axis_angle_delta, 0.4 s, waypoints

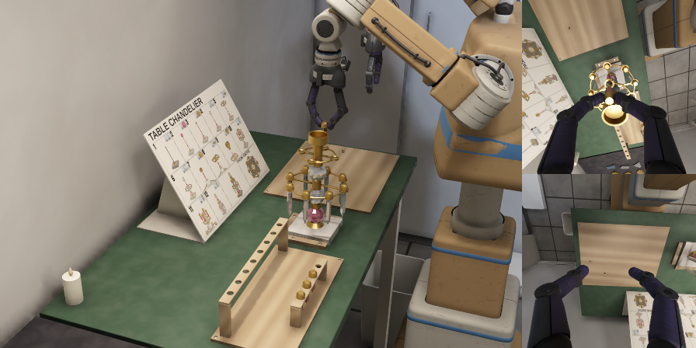R 340 -250 263, 0 0 -100, -1 100 0, 60, tips 0 -39 146, 0 38 147. L 377 78 271, 0 0 -100, -97 26 0, 12, tips 0 15 145, 0 -13 146. Base. Camera -62 1595 934, 33 -83 -45, -93 -37 0

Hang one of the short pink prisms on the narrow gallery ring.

right position: 0.0 0.0 0.0; rotation: 0.97 -0.21 -0.11 0.2; gripper: 6.1; thumb: 0.0 -0.1 0.0; index: 0.0 0.0 0.0
left position: 0.0 0.0 -0.6; rotation: -0.15 -0.99 -0.06 0.1; gripper: 0.0; thumb: 0.0 -0.9 -0.4; index: 0.0 1.4 -0.6
base: 0.0 -0.1 0.0
